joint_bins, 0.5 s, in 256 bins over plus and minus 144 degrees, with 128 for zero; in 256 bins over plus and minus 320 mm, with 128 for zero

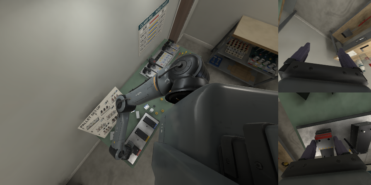R joints 44 -8 -108 69 -62 -38 11, 228 98 95, 0 0 -100, -44 -90 0, 59. L joints -20 -6 22 130 21 -84 -38, 337 423 304, 36 22 -91, -14 97 18, 94. Torso joints 740. Base. Head -80 69. Camera 170 -55 997, 6 -36 -93, -98 -17 0

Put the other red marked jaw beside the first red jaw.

130 141 131 149 121 123 140 159 128 128 128 128 128 128 128 255 128 128 128 128 128 128
